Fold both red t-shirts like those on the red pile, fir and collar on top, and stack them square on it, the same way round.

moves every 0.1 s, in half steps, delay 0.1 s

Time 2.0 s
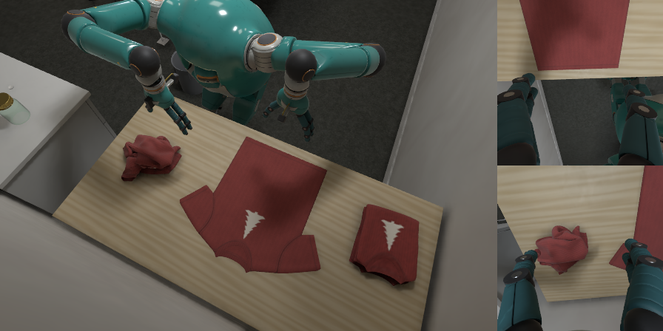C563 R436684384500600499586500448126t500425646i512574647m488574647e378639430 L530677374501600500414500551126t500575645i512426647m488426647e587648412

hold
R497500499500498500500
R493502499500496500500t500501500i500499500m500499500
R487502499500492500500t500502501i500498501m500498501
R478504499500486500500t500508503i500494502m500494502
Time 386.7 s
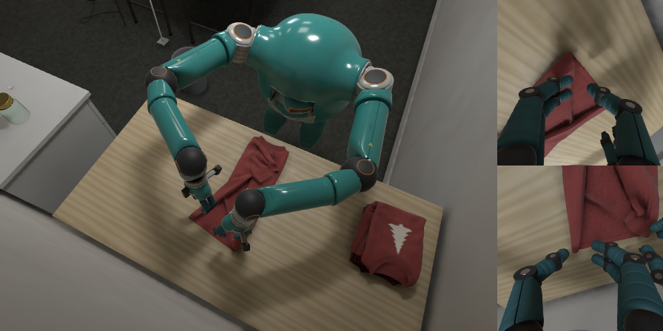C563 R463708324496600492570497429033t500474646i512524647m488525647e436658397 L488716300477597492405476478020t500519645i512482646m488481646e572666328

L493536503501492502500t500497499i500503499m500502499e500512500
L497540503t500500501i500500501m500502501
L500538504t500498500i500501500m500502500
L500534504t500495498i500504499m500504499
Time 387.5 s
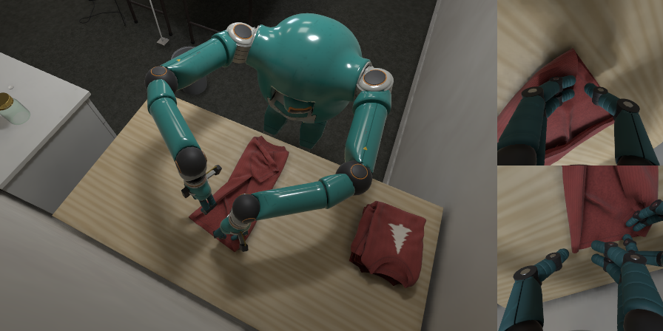C563 R463708324496600492570497429033t500474646i512524647m488525647e436658397 L486729301477597492407475473014t500516645i512485646m488484646e571671328

hold
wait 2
L499500498500496500500
L498500495502492499500
L495502494502486499500
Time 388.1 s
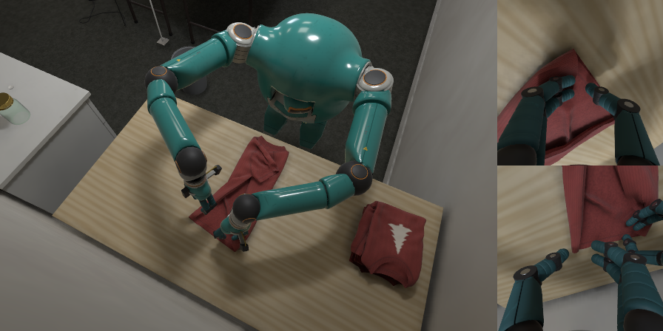C563 R463708324496600492570497428033t500474646i512524647m488525647e436658397 L486729301477597492407475472015t500517645i512485647m488484646e571672328

L493502494502482499500
L494500492502482499500
L494500492502482499500
L492500492500480500500
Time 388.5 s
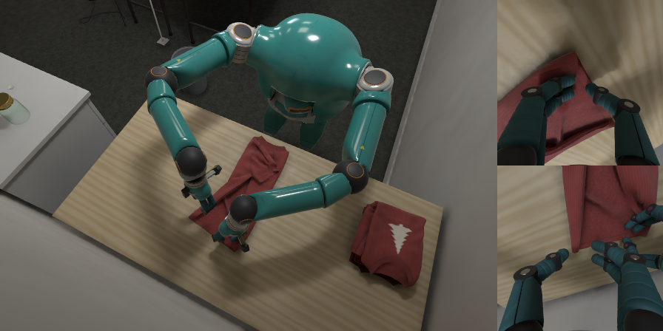C563 R463708324496600492570497429033t500474646i512524647m488525647e436658397 L485729300479597491411477461015t500517645i512485647m488484646e568671329

L495500494500480500500
L496500495502486499500
L496502495502490499500
hold
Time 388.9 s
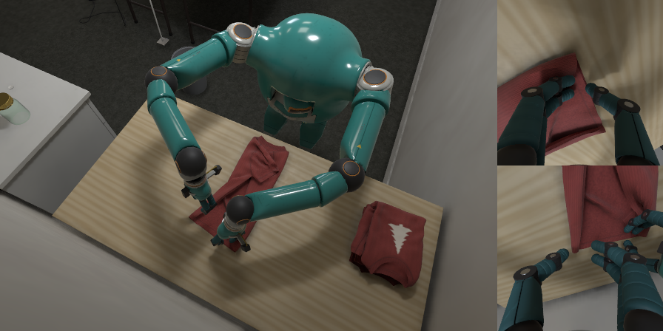C563 R463708324496600492570497429033t500474646i512524647m488525647e436658397 L484729298480597488417477449015t500517645i512484647m488484646e565671331

hold
hold
L503496501500504500500
L504492505500510500500
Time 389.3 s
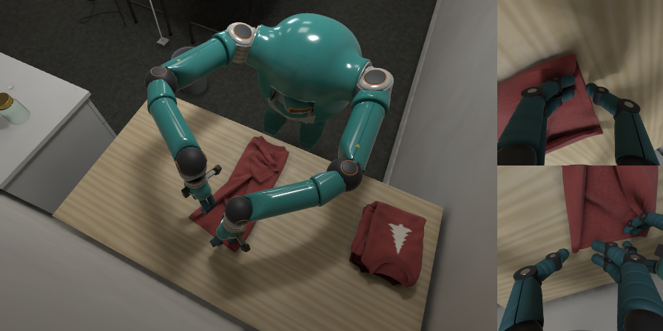C563 R463708324496600492570497429033t500474646i512524647m488525647e436658397 L484729298481597488418477447015t500517645i512484647m488484646e565671331

L508488508498516501500
L511490510498522501500
L510494513498524501500
L510500513498522501500
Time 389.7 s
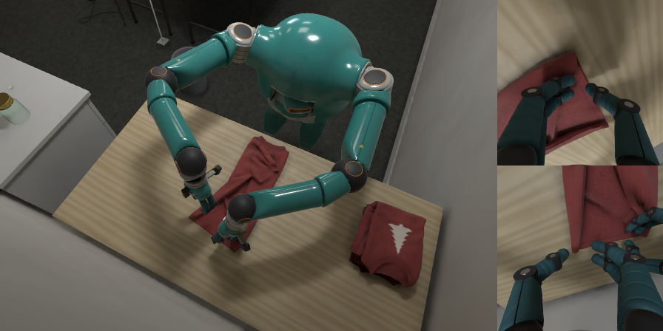C563 R463708324496600492570497429033t500474646i512524647m488525647e436658397 L485727300479597490413477457015t500517645i512484647m488484646e568670329

L508506512498520501500
L506510508498516501500
L502512505498510501500
L501512502
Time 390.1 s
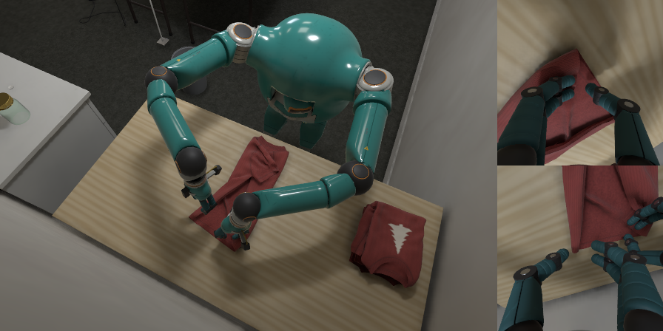C563 R463708324496600492570497429033t500474646i512524647m488525647e436658397 L487728302477597492407476471015t500517645i512484647m488484646e572671328

L500508500500502500500
hold
Li500499500
hold
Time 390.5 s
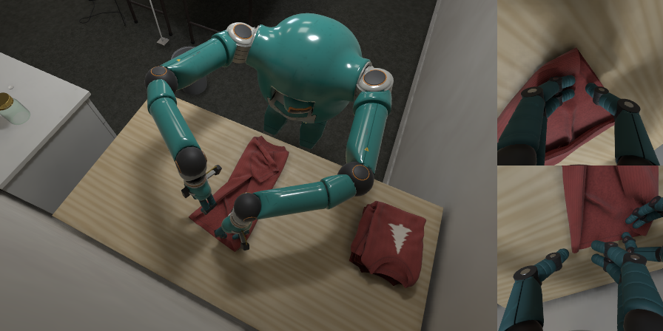C563 R463708324496600492570497429033t500474646i512524647m488525647e436658397 L487729302477597492407475474015t500517645i512485646m488484646e572672328

hold
L499500498500496500500
L498500496502492499500
L496502495502488499500i500498501m500499501
L493502494502484499500
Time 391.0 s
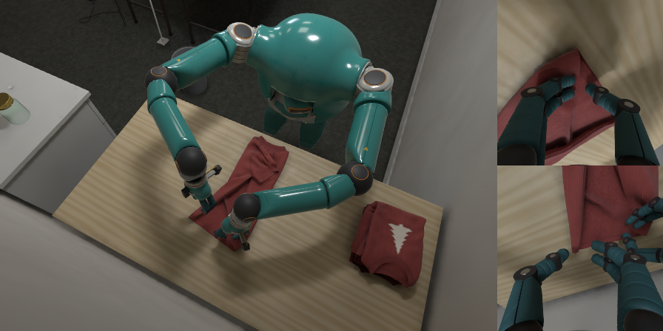C563 R463708324496600492570497429033t500474646i512524647m488525647e436658397 L487729302478597492408476470015t500517645i512485646m488484646e571672328

L492502492500482500500
L494502492500482500500
L494502492502484499500
L492504492501484497500
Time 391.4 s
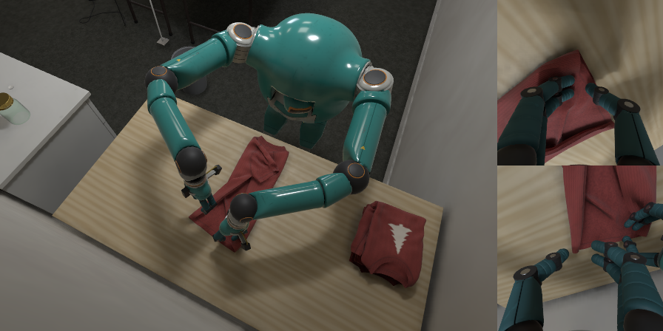C563 R463708324496600492570497429033t500474646i512524647m488525647e436658397 L485729300479597489412477458016t500517645i512484647m488483647e569672329

L493504494499486498500m500501500
L496502495500490500500
hold
hold
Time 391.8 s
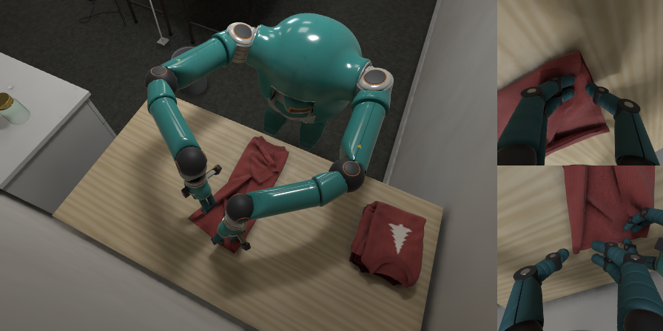C563 R463708324496600492570497429033t500474646i512524647m488525647e436658397 L484729299481597488416478450016t500517645i512484647m488484647e566671330

hold
L500502500500504500500
L503502501500508500500
L506502504498512501500m500501499
L510502507498516501500
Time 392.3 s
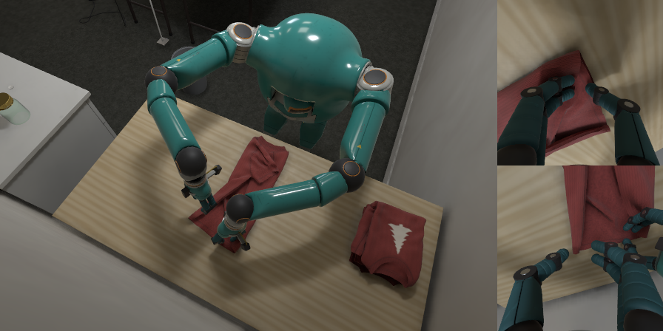C563 R463708324496600492570497429033t500474646i512524647m488525647e436658397 L485729299481597489415478452016t500517645i512484647m488484647e566671330

L510502507499518503500i500499500m500499500
L510502507499518503500
L510500509498516501500
L508500508500516500500
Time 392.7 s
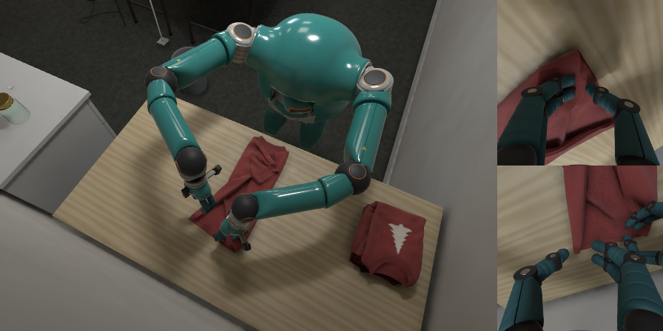C563 R463708324496600492570497429033t500474646i512524647m488525647e436658397 L486730301478597490410476464014t500517645i512485646m488485646e570672329

L505502506500514500500m500498501
L506500504500508500500m500498501
L503494501i500498501m500497501
L499486498501498502500
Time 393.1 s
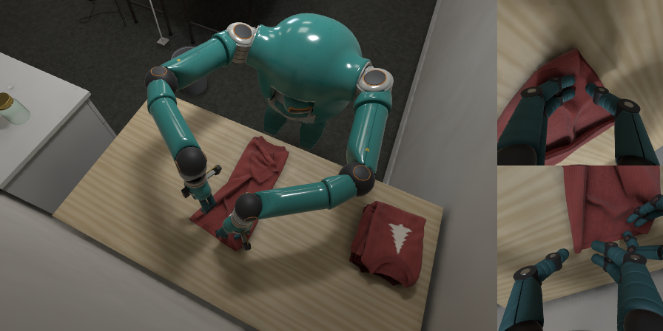C563 R463708324496600492570497429033t500474646i512524647m488525647e436658397 L488729303478597492407476473015t500517645i512484646m488485646e573672328

L497476499501492502500
L497470499503488501500i500500499m500501500
L496476500506480499500i500501499
L496488502507472497500i500501500
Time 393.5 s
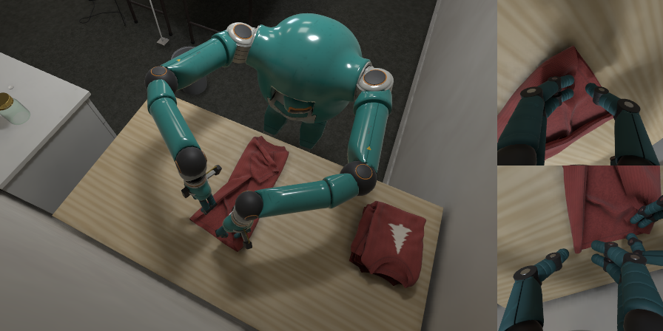C563 R463708324496600492570497429033t500474646i512524647m488525647e436658397 L488725302477597492409475468017t500517645i512483647m488483647e573670328

L496494502507468497500
L499496503507468497500t500501500
L497496503507468497500
L497496503507468497500m500499500
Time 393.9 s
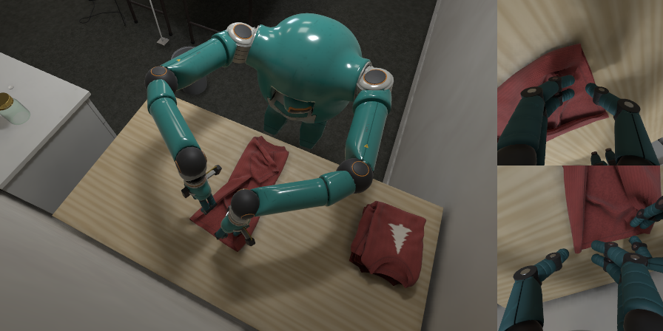C563 R463708324496600492570497429033t500474646i512524647m488525647e436658397 L487723303481598492418480446016t500517645i512484647m488484647e570668329

L500496504507468497500
L500498504507468497500
L498498505507468497500
L499498507507468497500i500499500
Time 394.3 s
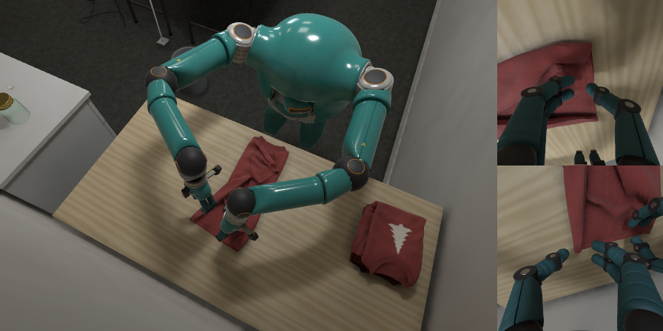C563 R463708324496600492570497429033t500474646i512524647m488525647e436658397 L487722304485599494436485425017t500518645i512484647m488483647e566667330

L501498506509466496500
L501498506509468496500
L500498509507468497500
L500498511507468497500
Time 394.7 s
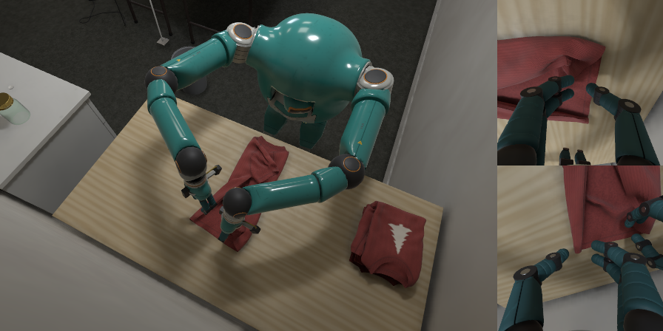C563 R463708324496600492570497429033t500474646i512524647m488525647e436658397 L487722305488599496453491412017t500518645i512483647m488483647e564667331

L502500510507468497500
L502500510507468497500
L500500511507470497500
L500500511507472497500
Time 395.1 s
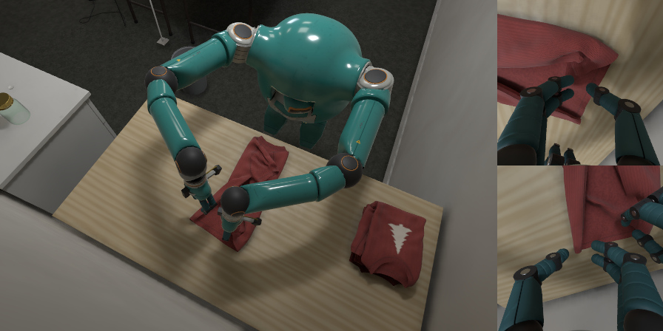C563 R463708324496600492570497429033t500474646i512524647m488525647e436658397 L487722307491600499477497403017t500518645i512483647m488483647e563667332

L502500510505480498500
L502500505504488498500
L501500502502494499500
L498500501500498500500
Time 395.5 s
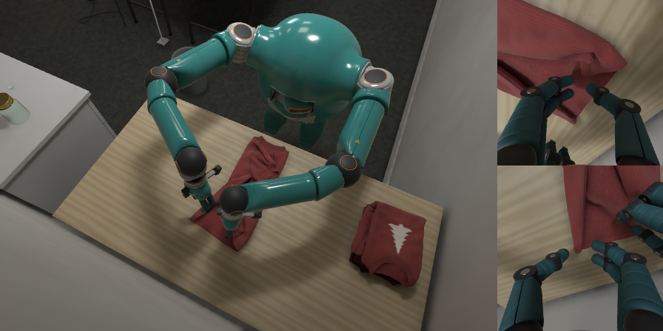C563 R463708324496600492570497429033t500474646i512524647m488525647e436658397 L488722309493600502493501400017t500518645i512483647m488483647e562667332

hold
L500500500
hold
L503502501500498500500
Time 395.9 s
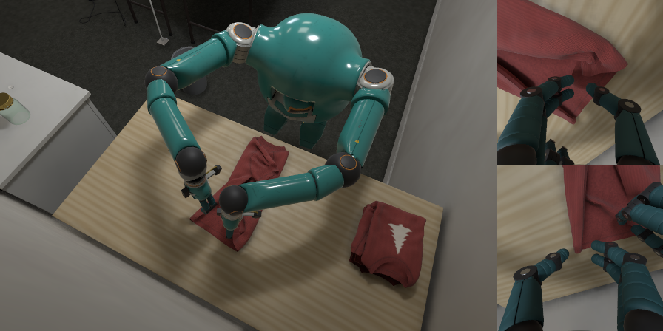C563 R463708324496600492570497429033t500474646i512524647m488525647e436658397 L488722309493600502493501400017t500518645i512483647m488483647e562667332

L505506502499496503500i500501500m500501500
L508514503498494505500
L509520505498492505500
L509524505499490507500t500496499i500503499m500503499
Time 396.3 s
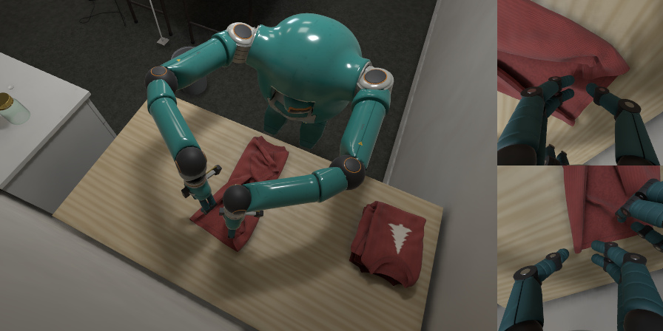C563 R463708324496600492570497429033t500474646i512524647m488525647e436658397 L489724310490600500497500400017t500518645i512484647m488484647e565668331

L506524504499490507500t500500501i500501500m500501500
L503522503500494504500t500499500
L503522501499496503500
L500516500
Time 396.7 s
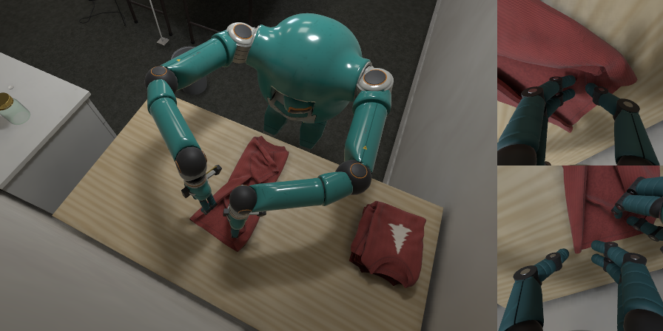C563 R463708324496600492570497429033t500474646i512524647m488525647e436658397 L490729311486599499503499400014t500516645i512485647m488485647e570671329

L500510500
L500506500
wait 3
Lt500501501
L499504498500504500500t500502501i500498500m500498500
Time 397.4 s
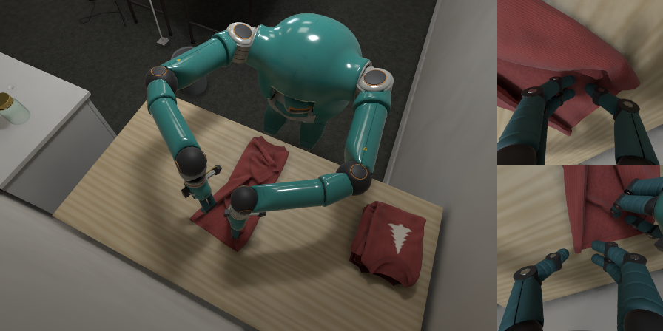C563 R463708324496600492570497429033t500474646i512524647m488525647e436658397 L490730311486599498503499400014t500516645i512485647m488485647e571672328

L497504499500510500500t500503501
L497504499502518499500t500505500i500495500m500496500
L497504497501522497500t500505500m500497500
L497504497499522498500t500507500i500493500m500496500
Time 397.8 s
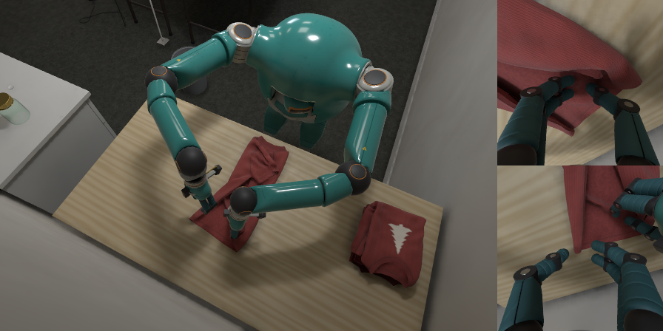C563 R463708324496600492570497429033t500474646i512524647m488525647e436658397 L489731311486599500494499400019t500519646i512483646m488482647e569672329

L497502497499520498500t500507500i500493500
L497502497500520500500t500508500i500491501m500495500
L494502496500520500500t500507500i500492501
L494502496500518500500t500508500i500491501m500495500
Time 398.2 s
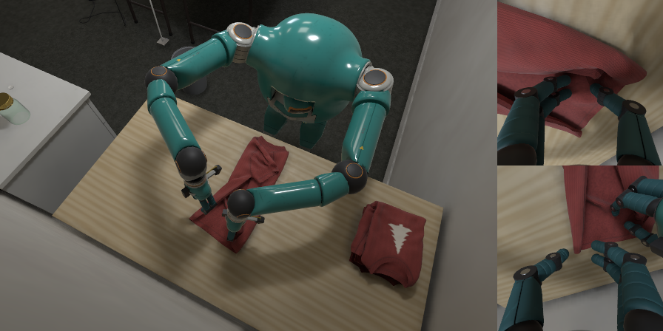C563 R463708324496600492570497429033t500474646i512524647m488525647e436658397 L489731310487599501481499402029t500525645i512477646m488479647e568672330

L497502497500514500500
L497502499500510500500
Lt500501500i500498500m500502499
L498502501500502500500t500493499i500504500m500506499
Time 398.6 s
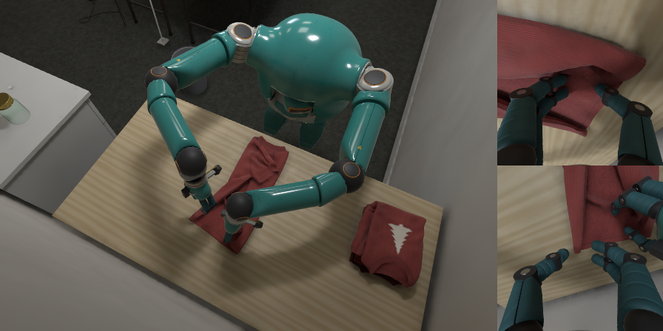C563 R463708324496600492570497429033t500474646i512524647m488525647e436658397 L488731309488599503470499405041t500532645i512472646m488475647e566672330

Lt500489498i500508499m500509498
Lt500488497i500509498m500508498
Lt500493499i500507499
Lm500503500
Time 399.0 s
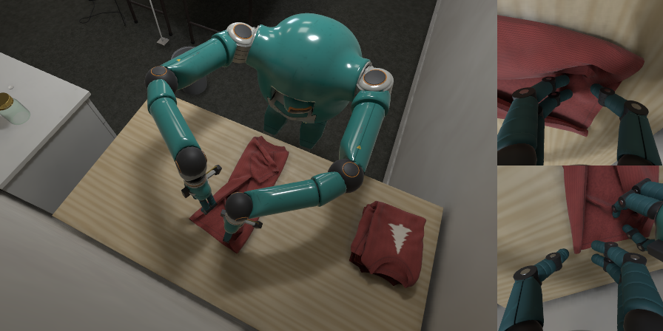C563 R463708324496600492570497429033t500474646i512524647m488525647e436658397 L488731309488599503469499405025t500522643i512478645m488482645e566673330

Lt500501501i500501501m500501501
Lt500502501m500499501
Lt500502501m500499501
Lt500502501i500499501
hold
hold
Lt500501501
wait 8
L499502498500504500500t500501500m500499501
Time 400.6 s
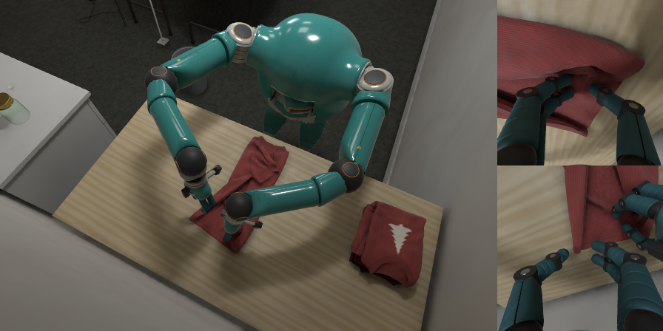C563 R463708324496600492570497429033t500474646i512524647m488525647e436658397 L488731309488599503469499405023t500522645i512480646m488484646e566672330

L497502497500510500500t500502500i500498501m500497501
L495502498500512500500t500507501i500492501m500489501
L494502496500512500500t500503500i500495500m500492500
L494504496500512500500t500510500i500488500m500487500
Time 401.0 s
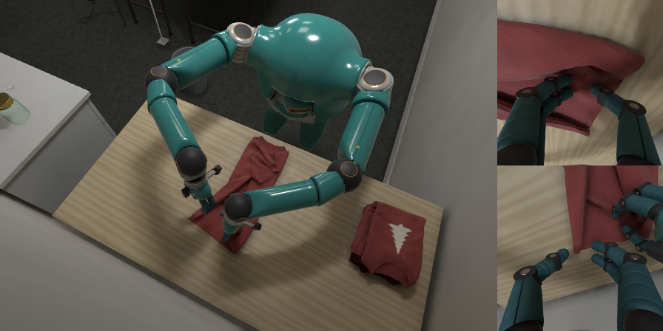C563 R463708324496600492570497429033t500474646i512524647m488525647e436658397 L487731309488599504464499407028t500525645i512478646m488480647e565673331

L495504498500512500500t500505500i500493501m500496500
L495502498500510500500t500512500i500486501m500491500
L497502497500508500500t500508500i500489501m500496500
L497504497500508500500t500511500i500486500m500493500
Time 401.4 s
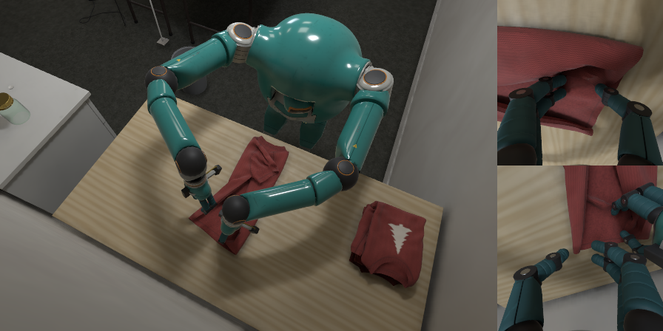C563 R463708324496600492570497429033t500474646i512524647m488525647e436658397 L486731308488599505456500410045t500533645i512471646m488470647e562673332

L497504497500508500500t500508500i500488500m500495500
L497502499500506500500t500507500i500489500m500495500
L497502499500504500500
Lt500502500i500496501m500501500
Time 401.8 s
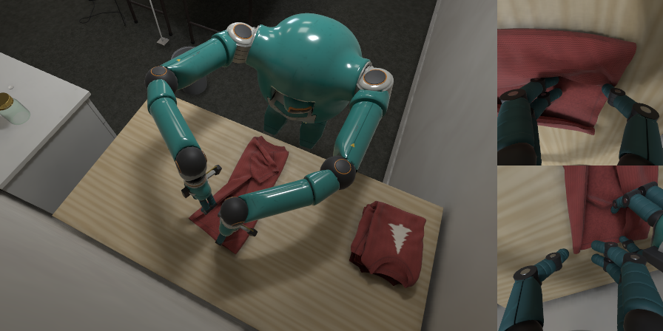C563 R463708324496600492570497429033t500474646i512524647m488525647e436658397 L485731308489599506451500413065t500543645i512459646m488463647e560673333

Lt500494500i500504501m500505500
Lt500489499i500509500m500509499
Lt500487499i500511500m500509499
Lt500490499i500510499m500508499
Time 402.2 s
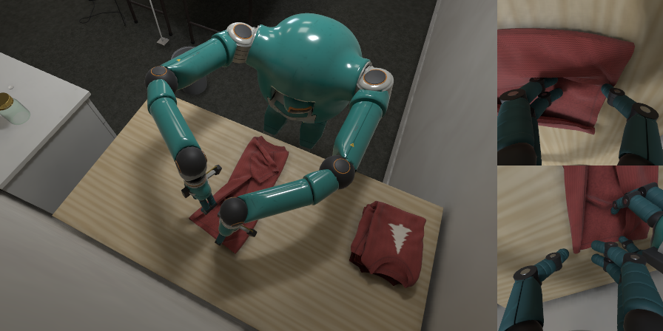C563 R463708324496600492570497429033t500474646i512524647m488525647e436658397 L485731308489599506451500413058t500539645i512460646m488467647e560673333

Li500508500
Lt500497500m500504500
Li500504500m500503500
Li500504500
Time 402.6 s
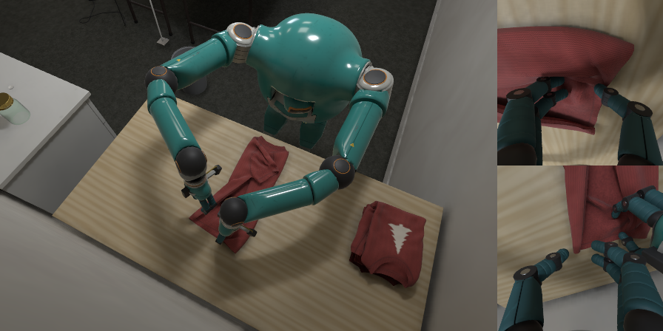C563 R463708324496600492570497429033t500474646i512524647m488525647e436658397 L485731308489599506451500413040t500529644i512470646m488475646e560673333

Li500503500
Li500502500
Lt500501501
Lm500500501
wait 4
R499504498t500499500i500501500 L497498499
R499506498m500501500 L496492500t500501500i500500501m500498500
R497512497 L495482502t500505500i500496500m500492500
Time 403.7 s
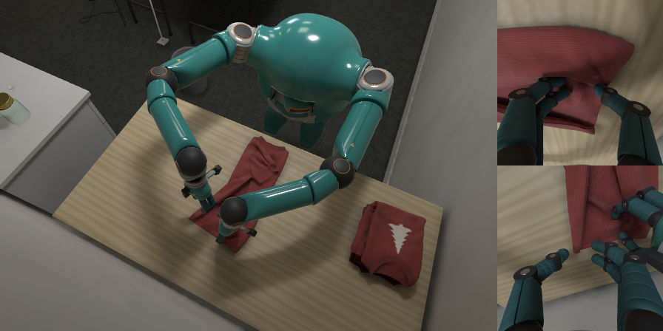C563 R463708324496600492570497429034t500474646i512525647m488525647e436658397 L485730308489599506451500413039t500530645i512471646m488477647e560672333

R496516495t500498500i500502500m500502500 L496472502t500503500i500497500
R493526494502502499500 L504460498500498500500t500504500i500496500m500492500
R490534491t500497500i500503500m500503500 L514452492500496500500t500500501i500499500m500498500
R487540490504504498500m500502500 L529448481500494500500t500499500
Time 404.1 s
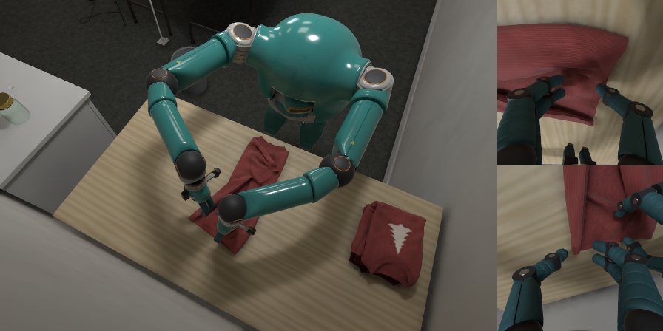C563 R462712323496600492570497428037t500472646i512526647m488526647e437660396 L485725308489599506451500413047t500533645i512468646m488469647e560669333

R485540491504504498500m500502500 L539452474499492498500t500497500i500502500m500502500
R488534492 L544462472500492500500t500496499i500503500m500503499
R494530496501502497500 L544474472t500498500m500502500
R499526498 L545482469t500497500m500502500
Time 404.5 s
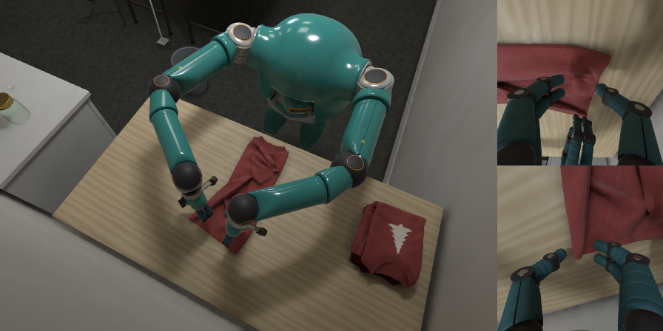C563 R459720321497600495568498427041t500470646i512528647m488529647e437664395 L492714303489599505456500410045t500531645i512469646m488470647e567664330

R499526498 L547484468498500501500t500494499i500504499m500505499
R499522498 L551486466t500499500i500501500m500501500
R499520498 L553488466499500503500t500496499i500504499m500504499
R500518500 L553492466499500503500t500500501i500500501m500500501
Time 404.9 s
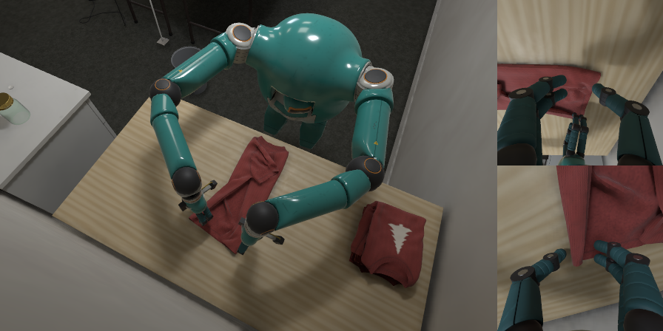C563 R459726321498600495567498426041t500470646i512528647m488529647e437667394 L503711296488599504456499410037t500527645i512472646m488473646e576663327

R498516501 L553494466t500496500i500502500m500503500
R498510501 L545496469498500501500t500500501i500500501m500500501
R500506500 L537498475t500502500i500501500
R502504499 L525500482
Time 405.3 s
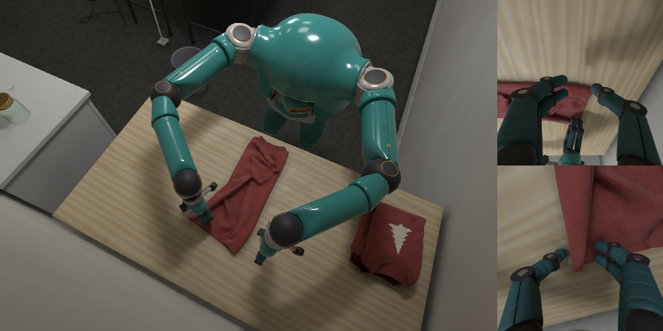C563 R459729321498600495567498426041t500470646i512528647m488529647e437669395 L514709289486599503457497410034t500525645i512473646m488475646e585662325

L517500488
hold
hold
hold
